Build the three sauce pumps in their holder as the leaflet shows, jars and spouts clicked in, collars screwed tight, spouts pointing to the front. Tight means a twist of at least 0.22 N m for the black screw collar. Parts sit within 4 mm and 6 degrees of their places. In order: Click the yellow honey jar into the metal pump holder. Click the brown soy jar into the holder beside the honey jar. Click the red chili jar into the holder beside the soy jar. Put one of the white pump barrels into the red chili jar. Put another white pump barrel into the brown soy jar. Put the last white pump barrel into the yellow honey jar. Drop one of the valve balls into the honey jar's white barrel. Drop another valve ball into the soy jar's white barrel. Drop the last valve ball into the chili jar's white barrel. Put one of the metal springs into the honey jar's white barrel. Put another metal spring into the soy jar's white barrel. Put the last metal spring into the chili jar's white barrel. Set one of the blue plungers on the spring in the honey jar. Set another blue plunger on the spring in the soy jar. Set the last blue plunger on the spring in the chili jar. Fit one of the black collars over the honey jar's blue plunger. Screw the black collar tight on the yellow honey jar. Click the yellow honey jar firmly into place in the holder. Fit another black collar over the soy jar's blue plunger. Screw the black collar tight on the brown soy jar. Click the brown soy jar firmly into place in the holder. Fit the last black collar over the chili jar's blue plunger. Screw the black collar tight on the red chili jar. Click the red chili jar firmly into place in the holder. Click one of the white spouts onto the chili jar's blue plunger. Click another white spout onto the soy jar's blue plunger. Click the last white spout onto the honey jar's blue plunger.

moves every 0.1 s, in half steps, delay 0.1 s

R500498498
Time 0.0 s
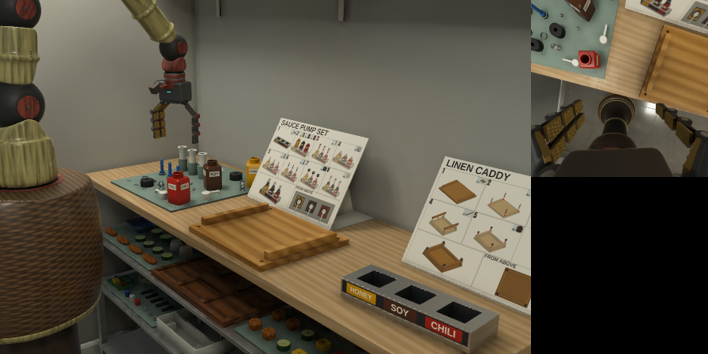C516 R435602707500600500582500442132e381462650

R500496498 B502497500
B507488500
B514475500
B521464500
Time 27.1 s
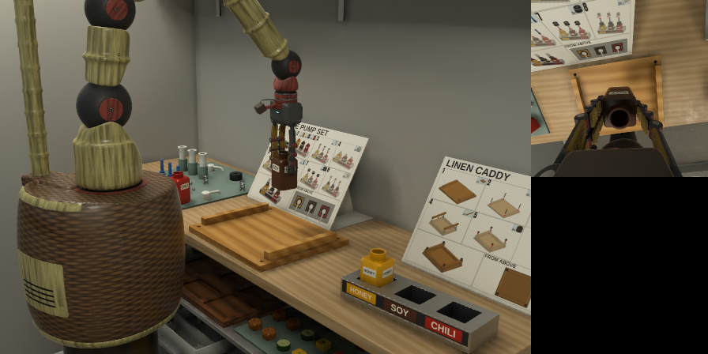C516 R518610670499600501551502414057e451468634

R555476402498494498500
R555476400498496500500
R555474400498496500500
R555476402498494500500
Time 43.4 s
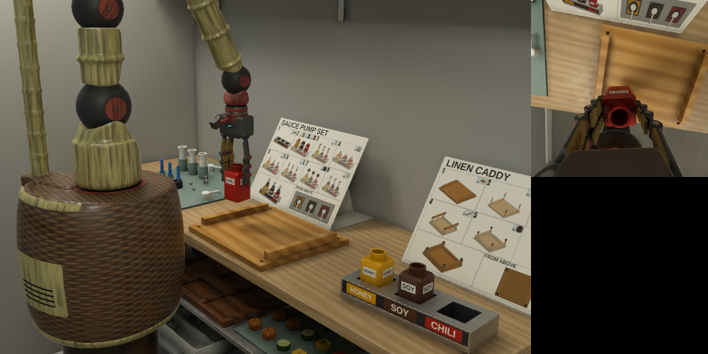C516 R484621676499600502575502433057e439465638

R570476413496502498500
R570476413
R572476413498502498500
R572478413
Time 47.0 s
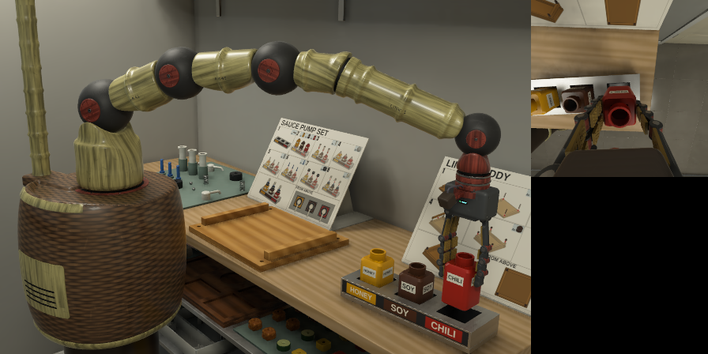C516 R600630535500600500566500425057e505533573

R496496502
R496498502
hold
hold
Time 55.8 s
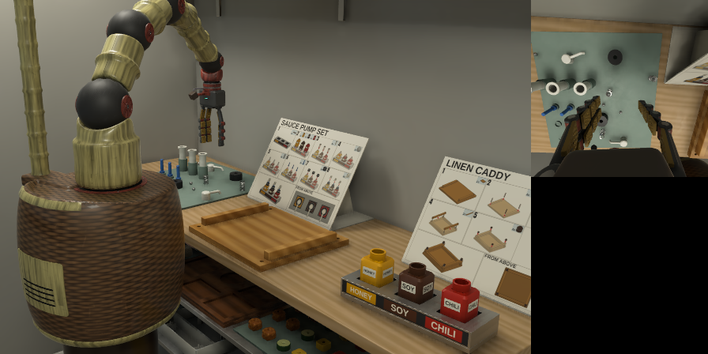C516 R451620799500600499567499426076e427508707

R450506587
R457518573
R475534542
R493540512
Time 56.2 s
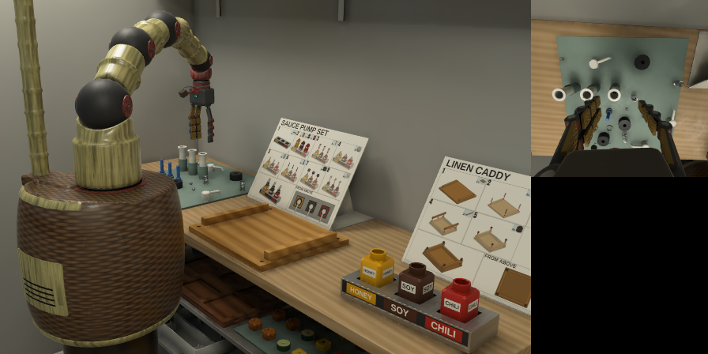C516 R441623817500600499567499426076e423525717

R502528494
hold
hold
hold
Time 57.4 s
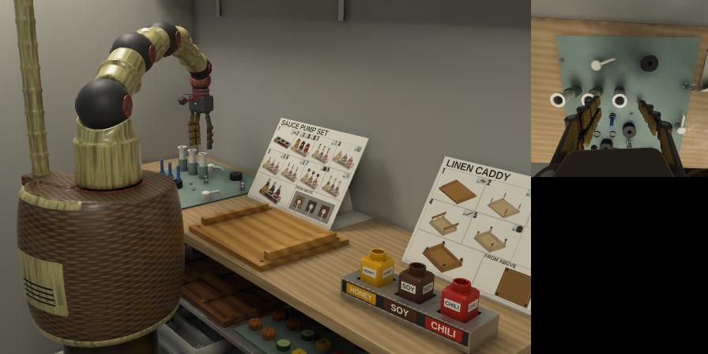C516 R442628817500600500567500426076e424526717

R500514494500500500476
R500530494
R500534494
R502522496
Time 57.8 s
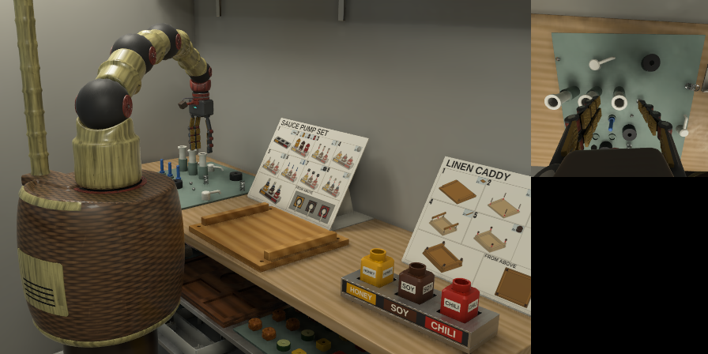C516 R442633817500600499567500426073e424530718

R500508494
R500500494
hold
hold
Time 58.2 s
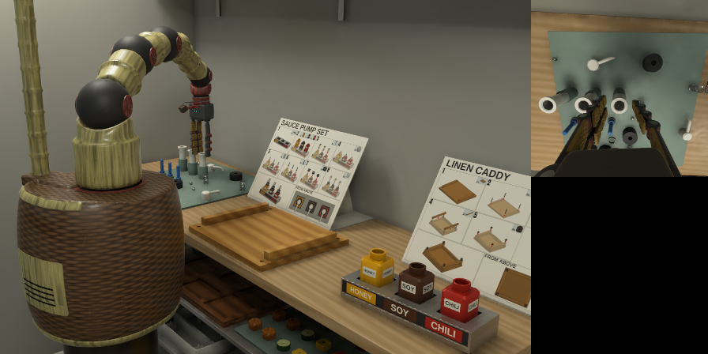C516 R442635817500600500567500426052e424530718

hold
hold
R500496494500500500476
hold
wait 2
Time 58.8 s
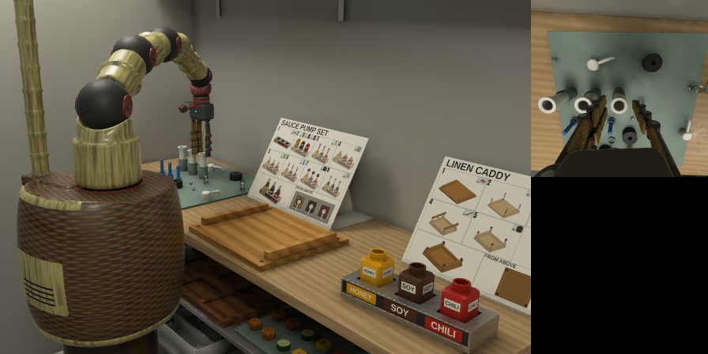C516 R442635817500600500567500426049e424530718

hold
hold
hold
hold
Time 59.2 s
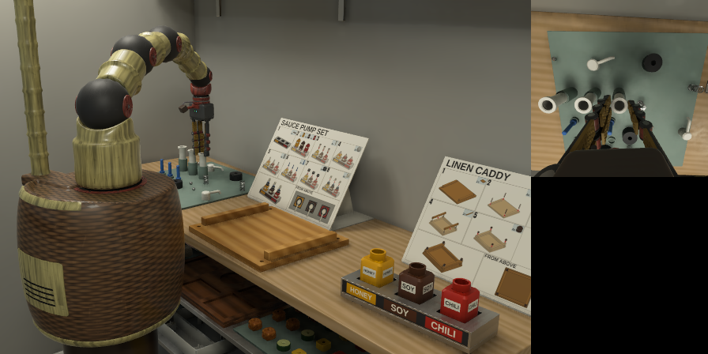C516 R442635817500600500567500426034e424530718

R498496496502500500493
R498496496502500500504
R500482496500500500500
R500454496
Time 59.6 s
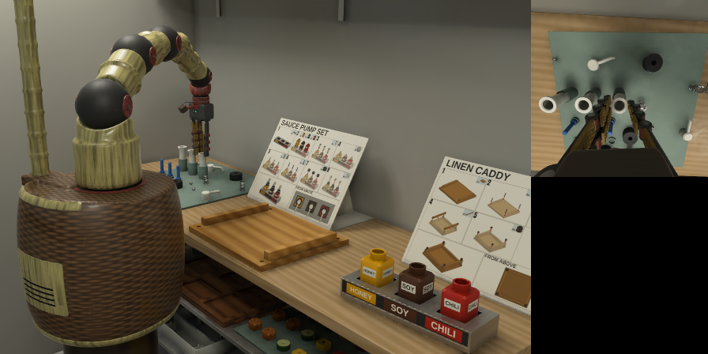C516 R442635817500600500567500426033e424530718

R505424492
R509402481
R521412455500502500500
R537442426
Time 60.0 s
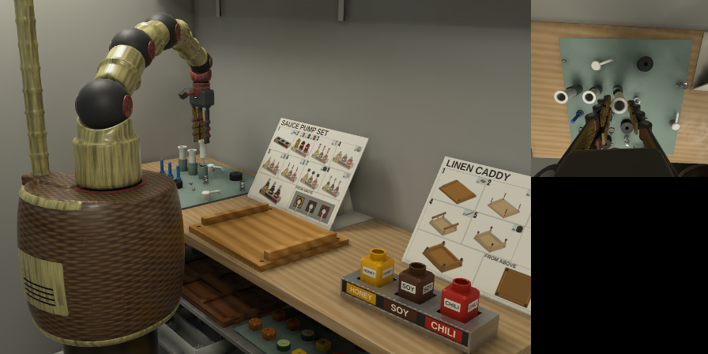C516 R444618813500600501567500426033e424516713

R551474405498502502500
R557484400498504502500
R557486400498504500500
R553486400
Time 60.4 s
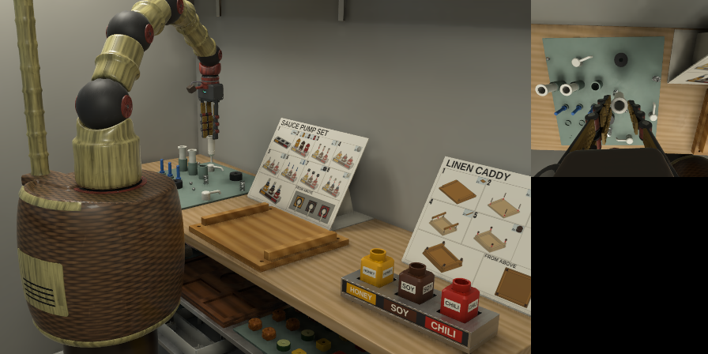C516 R455614793500600501565501424033e430499700

R553484400498502500500
R555484400498504500500
R555484400
R555484400498502500500
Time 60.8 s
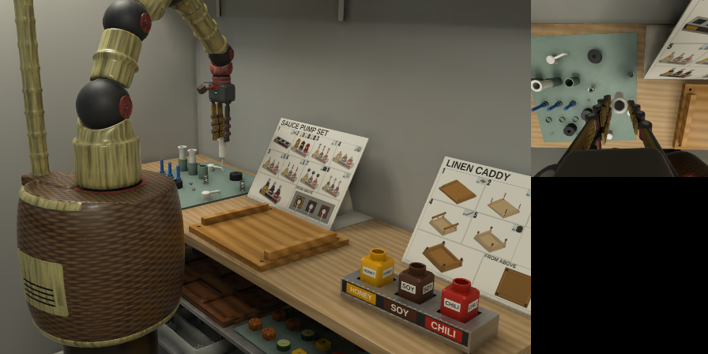C516 R467612773500600501564501423033e434488688

R555484400498502500500
R555486400498504500500
R555488400
R555488402
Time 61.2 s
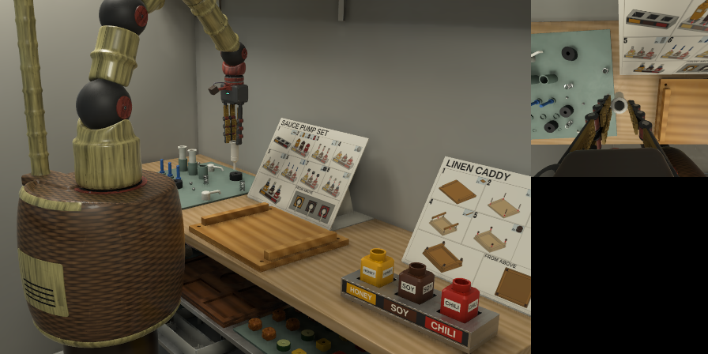C516 R478610752500600501562501422033e438480675

R555488400498502500500
R555490400498504500500
R555490400
R555492400498502498500
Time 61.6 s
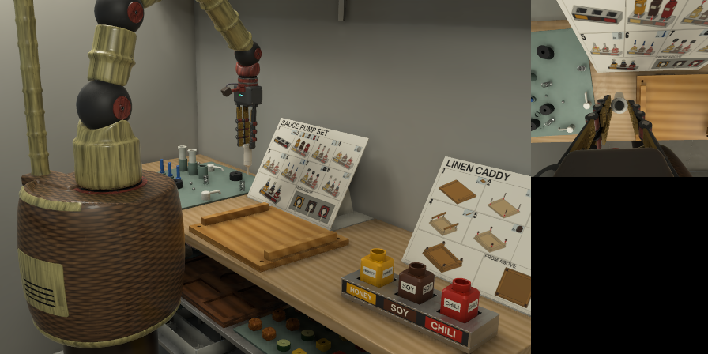C516 R490608731499600501561501421033e442474663

R555492400498504498500
R555492400
R555492400498502500500
R555492402498502500500
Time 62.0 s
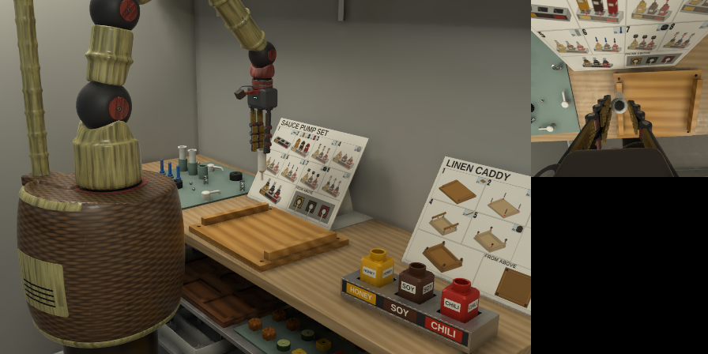C516 R502607710500600500559501419033e445471653

R555492402498504500500
R555492402
R555492400498502498500
R553492400498502498500
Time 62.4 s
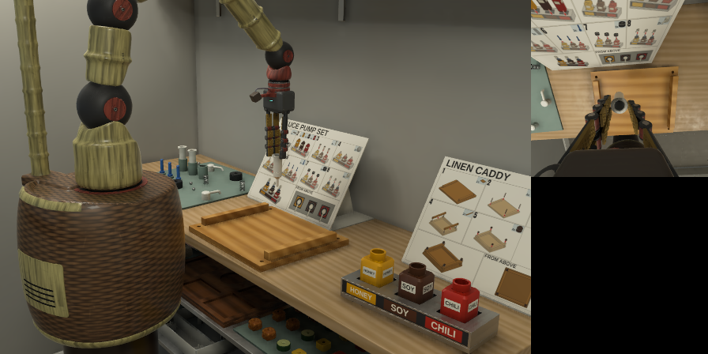C516 R514606690499600500558501418033e448469643

R553492402500504498500
R555492404
R555492402498504500500
R555492402
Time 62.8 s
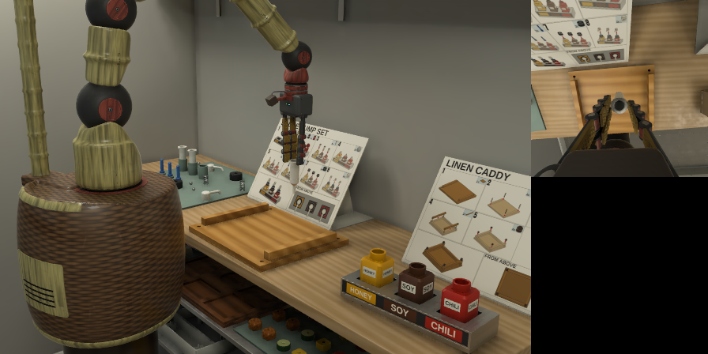C516 R525605669499600501556501417033e452468635

R555494402
R553494402498502498500
R553492402498504498500
R553490402
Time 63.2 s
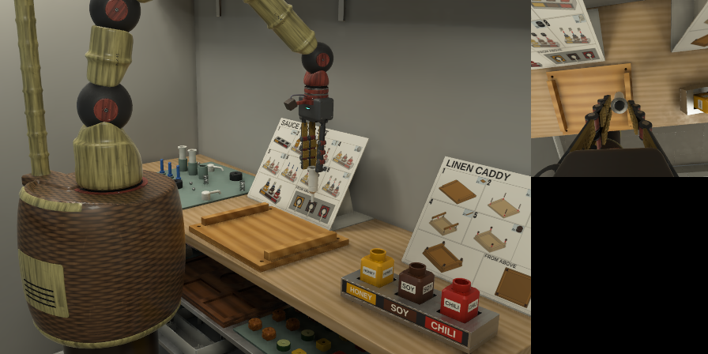C516 R537604648500600501554501416033e458469627

R553492404498502500500
R555492404498504498500
R555492402
R553490402498502498500
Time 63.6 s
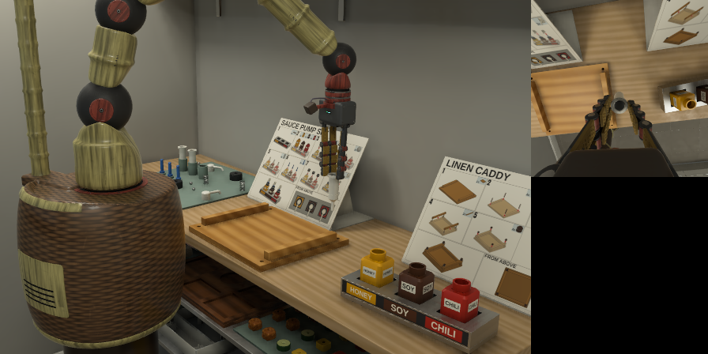C516 R549603627500600501552501415033e464472619

R553492402498502500500
R553492404498504500500
R553492404
R553492402498502498500
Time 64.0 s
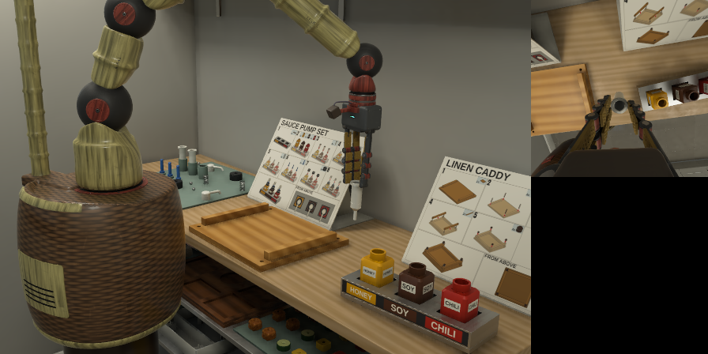C516 R560602607499600501550501414033e472477610

R553492402498502498500
R553492402498504498500
R553492404
R551492403498504498500
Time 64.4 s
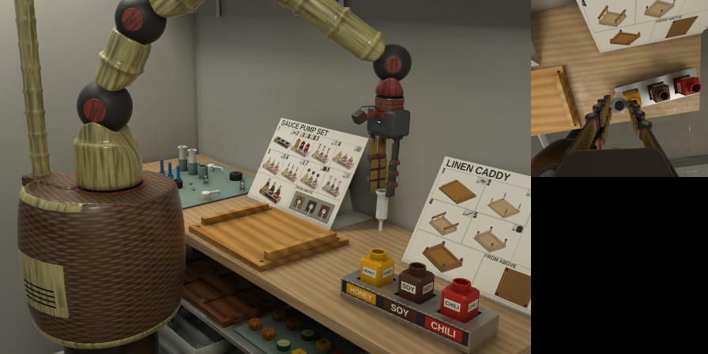C516 R572601586499600501549501413033e480484600

R551492403
R551492403
R553492404498502498500
R553492402498504498500
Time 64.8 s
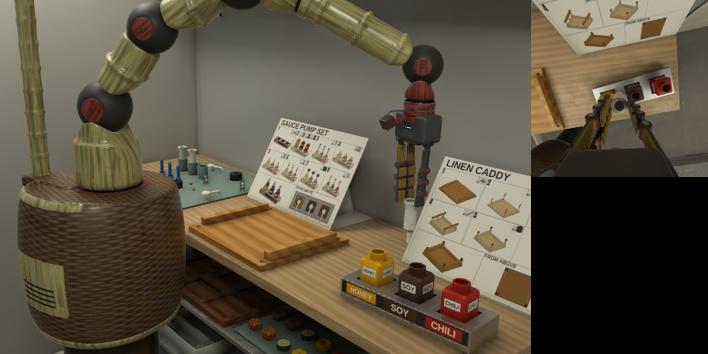C516 R584600565499600500547501412033e489494590

R551492401
R551492403500504498500
R549496409
R544502417
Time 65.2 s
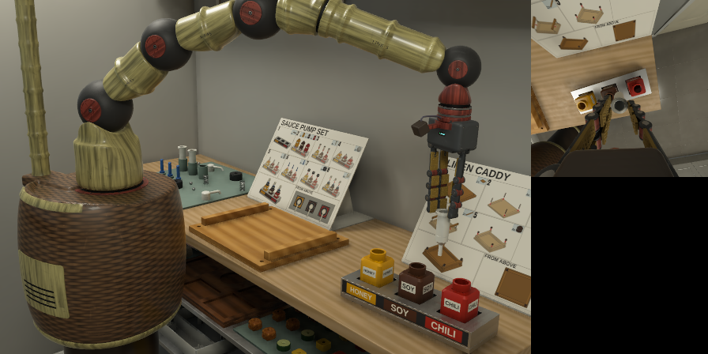C516 R596599545499600501545501411033e498510579

R535512430498502498500
R519534461
R503552490
R494552504
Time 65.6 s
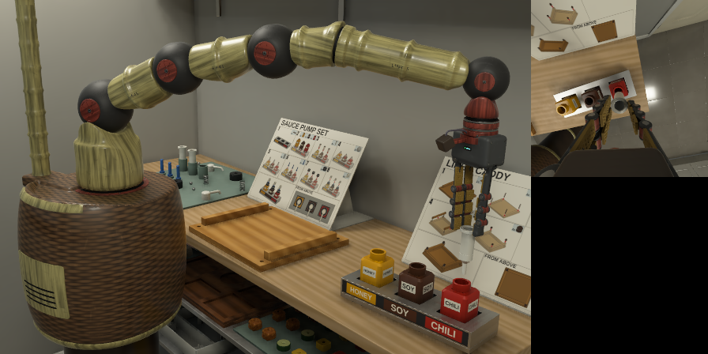C516 R601607535500600501544501410033e504525574

R494540504
R494520502
R494508500
hold
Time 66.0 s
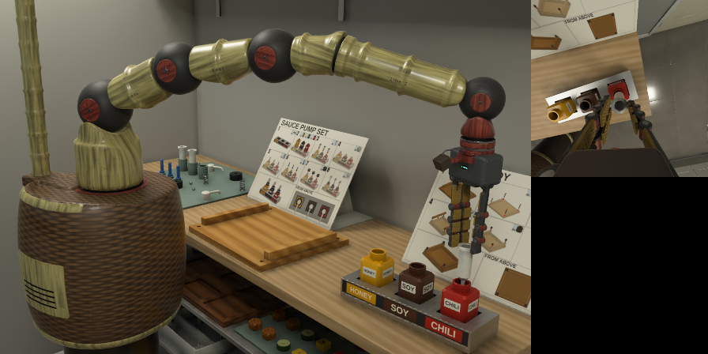C516 R601613535500600500544500410033e504526574

hold
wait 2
R494496502
R492496503
R490494505
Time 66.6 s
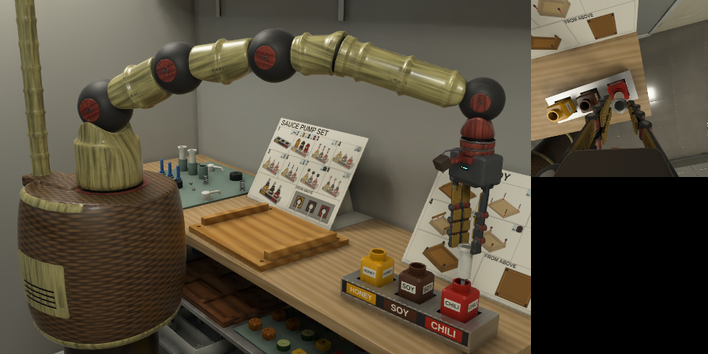C516 R601613535500600500544500410033e504526574

R492494503
hold
hold
R496508500498500500500
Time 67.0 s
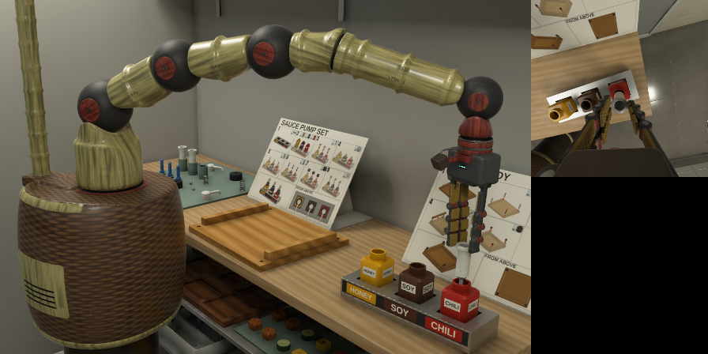C516 R600613536500600500544500410033e503525574

R496514500498498498500
R496514502498484498500
R494502500500470500500
R494500502500464500500
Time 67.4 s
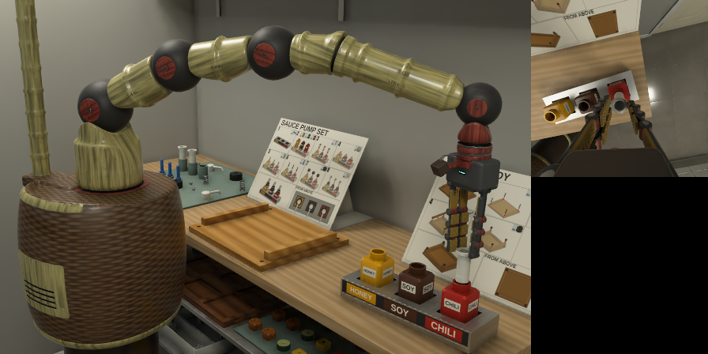C516 R600616536501600499551499414033e503525574

R496500500500462500500
R496500500500462500500
R496500500500462500500
R496500500500462498500
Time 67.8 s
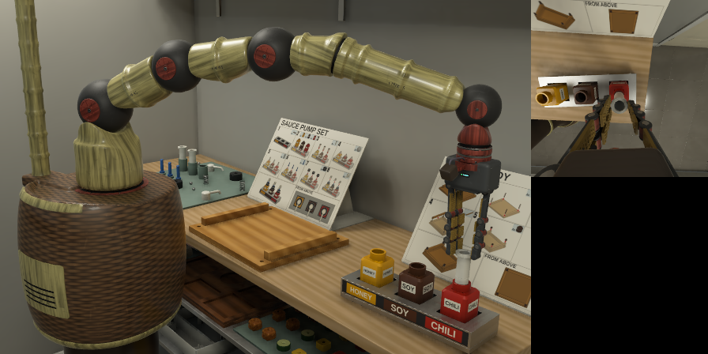C516 R600616536500600499573499431033e504526574

R494500502500466498500
R494498502500478500500
R494496500500492500500
R496496500
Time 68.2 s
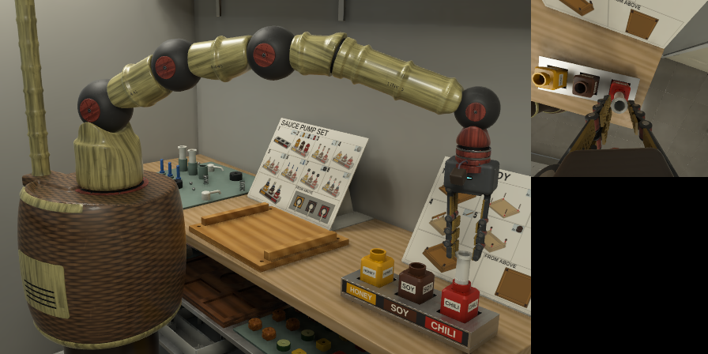C516 R600617536501600499585499448033e503526574

hold
R496498500
R496514500
R494532500
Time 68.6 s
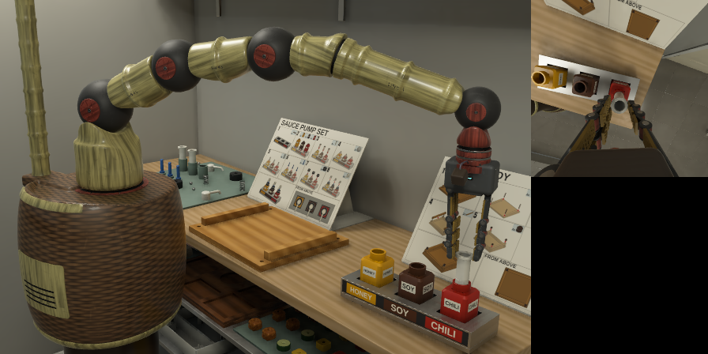C516 R600618536501600499585499447033e504526574

R494544502
R496544500
R496538502
R494530500
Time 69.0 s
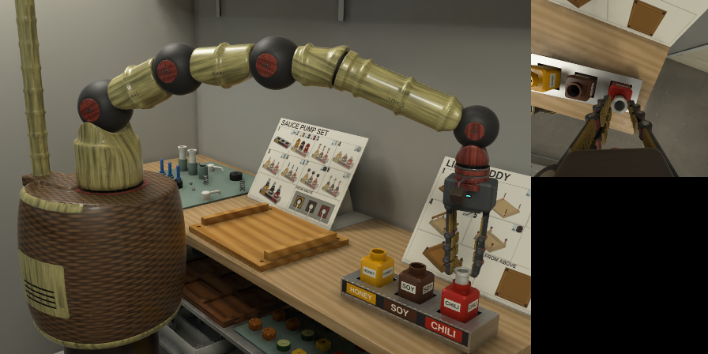C516 R600628536501600500585499447033e505531574

R496512500
R494502500
hold
hold
hold
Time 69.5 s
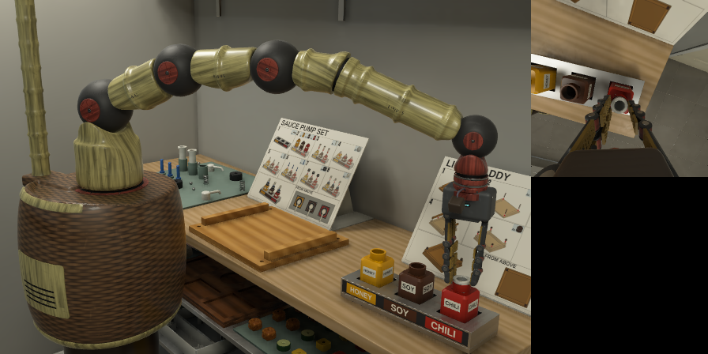C516 R600630536501600499585499447033e505532573

hold
hold
R496496500
hold
hold
R496496500500500500519
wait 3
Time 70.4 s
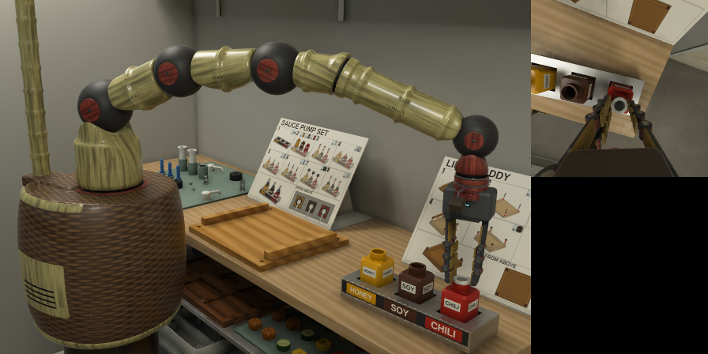C516 R600630536501600499585499447035e505533573

hold
hold
hold
hold
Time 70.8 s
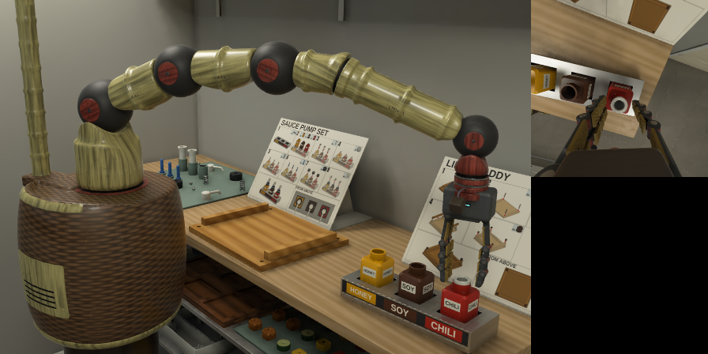C516 R600630535501600499585499447052e505533573

R494482504
R489458511
R478444532
R459452565500502500500
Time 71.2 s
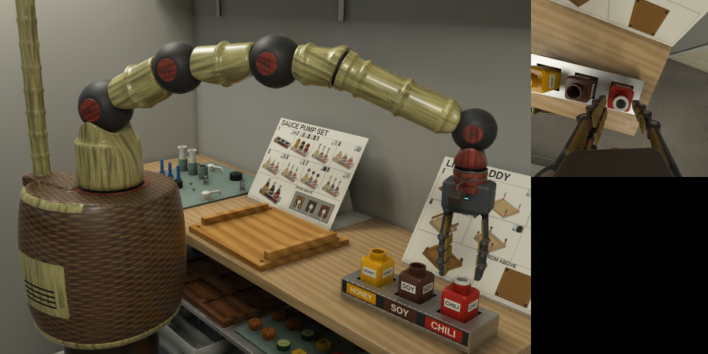C516 R599624538501600499585499447052e503525575

R446468588
R441474598500502500500
R443476596500504500500
R443476596
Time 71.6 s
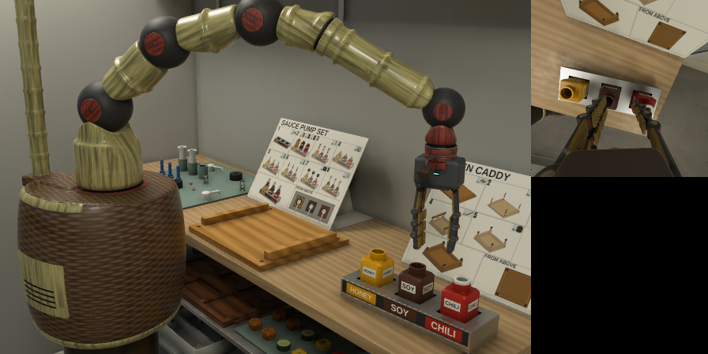C516 R587619558502600499584498445052e495504586

R441478596502502502500
R441476596502502502500
R441476596502504502500
R441476598
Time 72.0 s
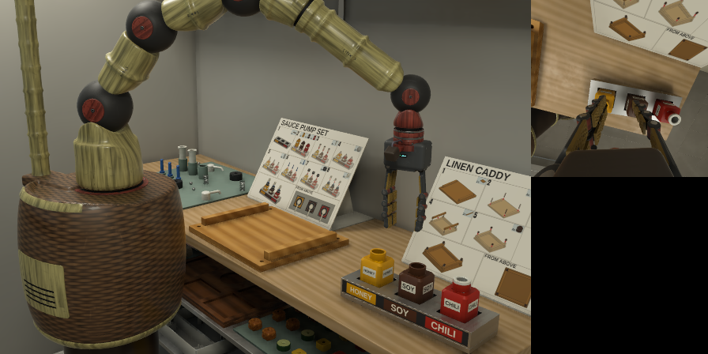C516 R576615579502600499582498443052e486491597

R441478598502502502500
R443480598502502502500
R443482598502504502500
R441486598
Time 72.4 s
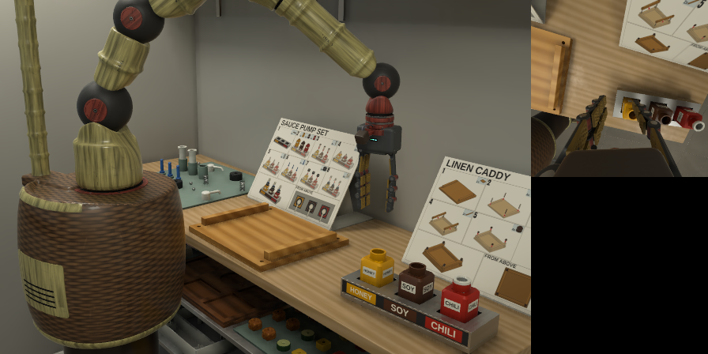C516 R564612600501600499581498442052e477482607

R441490598502502502500
R441496598502502502500
R443498598502504500500
R443500598
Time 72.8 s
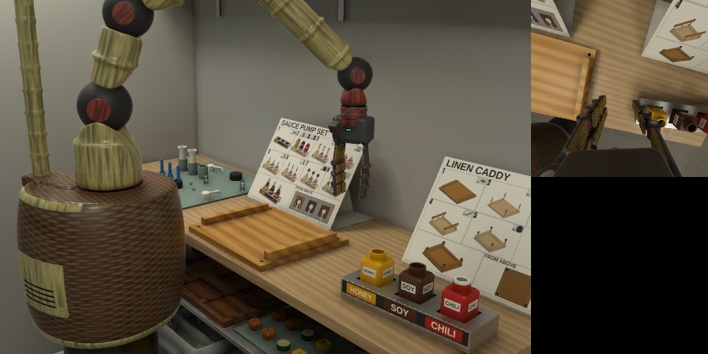C516 R552611621501600499580498440052e469476617

R441500598502502502500
R441500598502502502500
R441502598502504502500
R441502600
